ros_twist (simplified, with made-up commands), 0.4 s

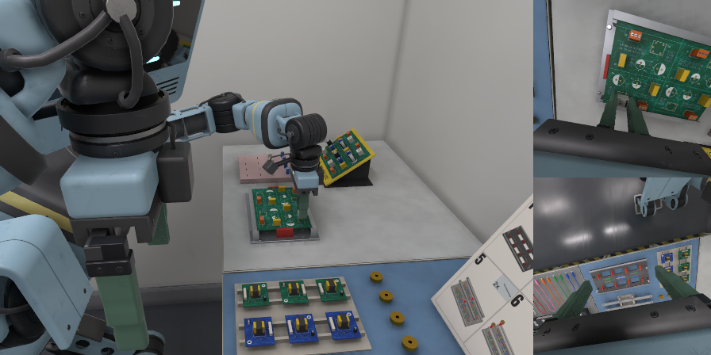R 317 -385 347, 0 0 -100, 0 100 0, 110. L 558 151 55, 1 0 -100, 0 100 0, 18. Base. Camera 392 -643 570, 9 88 -47, 100 -10 1

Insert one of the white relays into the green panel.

right_twist: {linear: {x: 0.000, y: 0.000, z: 0.000}, angular: {x: 0.00, y: 0.00, z: 0.00}}
right_gripper: {position: 0.110}
left_twist: {linear: {x: -0.003, y: 0.004, z: -0.011}, angular: {x: 0.00, y: 0.00, z: 0.00}}
left_gripper: {position: 0.009}
cmd_vel: {linear: {x: 0.000, y: 0.000}, angular: {z: 0.000}}
